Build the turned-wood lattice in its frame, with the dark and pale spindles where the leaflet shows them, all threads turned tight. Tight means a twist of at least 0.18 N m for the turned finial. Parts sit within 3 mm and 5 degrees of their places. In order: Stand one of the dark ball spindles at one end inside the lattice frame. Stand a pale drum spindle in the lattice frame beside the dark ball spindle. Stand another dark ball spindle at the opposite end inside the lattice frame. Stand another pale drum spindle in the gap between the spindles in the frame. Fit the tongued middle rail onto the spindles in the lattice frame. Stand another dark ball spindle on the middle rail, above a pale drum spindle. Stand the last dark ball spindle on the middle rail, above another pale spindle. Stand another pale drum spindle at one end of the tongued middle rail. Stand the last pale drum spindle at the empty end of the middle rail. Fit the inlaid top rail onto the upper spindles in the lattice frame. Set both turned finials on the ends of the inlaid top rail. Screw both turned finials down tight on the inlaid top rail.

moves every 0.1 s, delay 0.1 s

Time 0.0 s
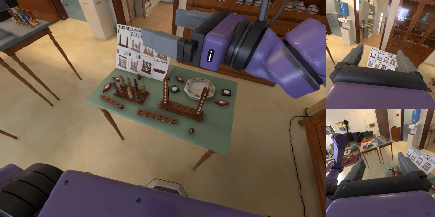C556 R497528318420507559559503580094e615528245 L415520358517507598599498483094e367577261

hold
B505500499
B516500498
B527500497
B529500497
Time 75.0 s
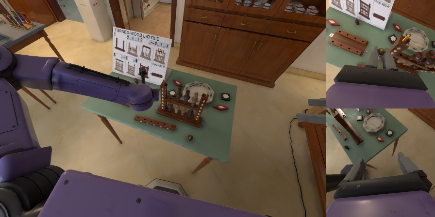C556 R630602319457571556579500561094e630574209 L487619357510568572599500486019e405545309

L557482478
L552485493
L538492511
L524498525499501499500
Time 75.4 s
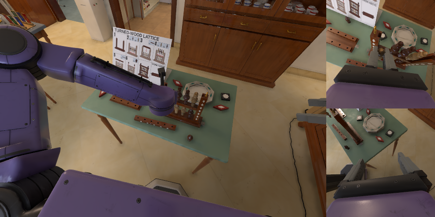C556 R630602319457571556579500561094e630574209 L504613351510568572599501485019e421540314

L511502531
L505503530500501499500
L501502521
hold
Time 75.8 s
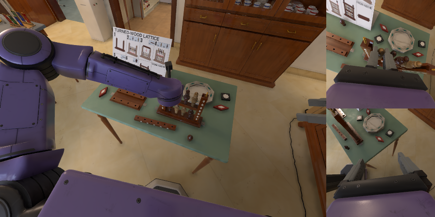C556 R630602319457571556579500561094e630574209 L509614359511569571599500484019e426543316

hold
hold
hold
L499503501500500501500
L499507501
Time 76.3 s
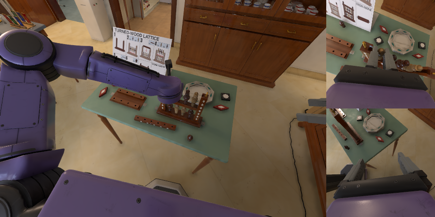C556 R630602319457571556579500561094e630574209 L509614361512569572599500484019e425543316

L499511501
L499512500
L499509500
hold
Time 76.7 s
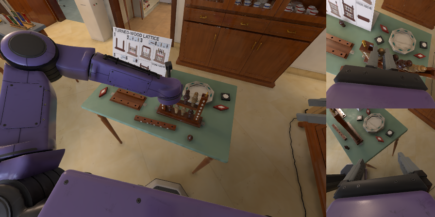C556 R630602319457571556579500561094e630574209 L509617362511569572599501484019e426544317

hold
L500501500
hold
hold
L500501500500500500510
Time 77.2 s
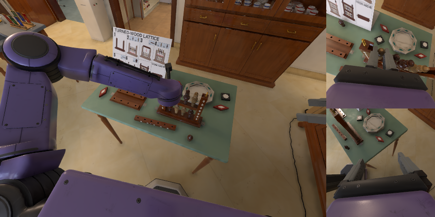C556 R630602319457571556579500561094e630574209 L509618362511569572599501484019e426545317

L500501500500500500505
hold
hold
L498498496
